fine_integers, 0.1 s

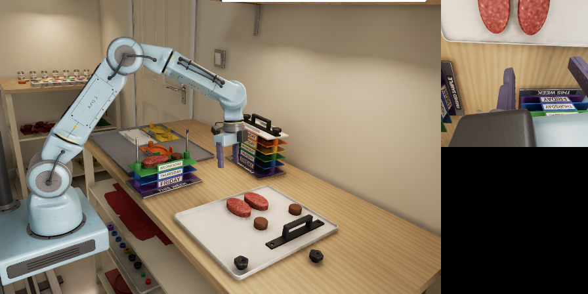R 546 -252 139, -2 -19 -98, -97 -25 7, 65. Base. Camera -85 -985 546, 57 74 -36, 80 -60 6
54567,-25161,13888,23568,-18083,1523,6539,0,0,0

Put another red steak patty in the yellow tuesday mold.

54602,-27132,11698,23345,-19077,1121,6540,-2,3,0
